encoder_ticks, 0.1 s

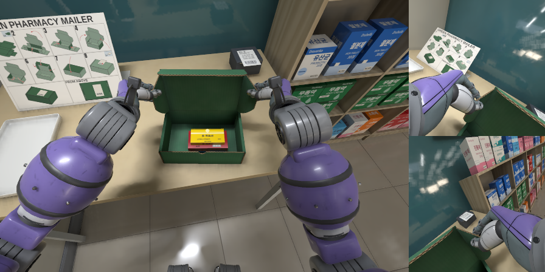R joints 26 13 -14 130 -7 -72 89, 521 -133 198, 63 53 -56, 64 -77 -1, 0, tips 16 39 124, 23 52 126, 4 52 124, -12 53 121. L joints 34 32 -28 131 -7 -76 113, 517 136 198, 64 -52 -56, -63 -78 1, 0, tips 17 -40 124, 20 -55 125, 3 -52 125, -12 -54 121. Torso joints 465. Base. Head 0 56. Camera 141 1 541, 56 0 -83, 0 -100 0
2348,2192,1892,3532,1964,1230,3063,0,16,39,124,23,52,126,4,52,124,-12,53,121,2433,2412,1726,3541,1974,1188,3329,0,17,-40,124,20,-55,125,3,-52,125,-12,-54,121,465,0,0,2048,2050,2686

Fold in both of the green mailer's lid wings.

2380,2144,1774,3512,1763,1144,3190,0,17,57,117,20,39,120,4,49,123,-12,53,121,2458,2290,1655,3518,1804,1066,3366,0,16,-59,116,20,-45,121,4,-46,122,-13,-54,121,465,0,0,2048,2051,2686
